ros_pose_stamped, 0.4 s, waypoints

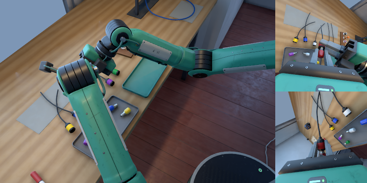R 796 20 1006, 47 58 -66, -65 -27 -71, 25. L 770 45 1030, 35 -47 -81, -24 -88 41, 21. Camera 457 411 1578, 20 -57 -80, -95 -33 0
right_pose: {position: {x: 0.7958, y: 0.0204, z: 1.0057}, orientation: {x: -0.795, y: 0.446, z: -0.069, w: 0.406}}
right_gripper: {position: 0.0247}
left_pose: {position: {x: 0.7701, y: 0.0448, z: 1.0302}, orientation: {x: 0.948, y: -0.075, z: 0.204, w: 0.233}}
left_gripper: {position: 0.0206}

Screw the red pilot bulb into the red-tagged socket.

right_pose: {position: {x: 0.7957, y: 0.0203, z: 1.0057}, orientation: {x: -0.795, y: 0.446, z: -0.069, w: 0.406}}
right_gripper: {position: 0.0135}
left_pose: {position: {x: 0.7700, y: 0.0456, z: 1.0304}, orientation: {x: 0.948, y: -0.075, z: 0.204, w: 0.233}}
left_gripper: {position: 0.0316}
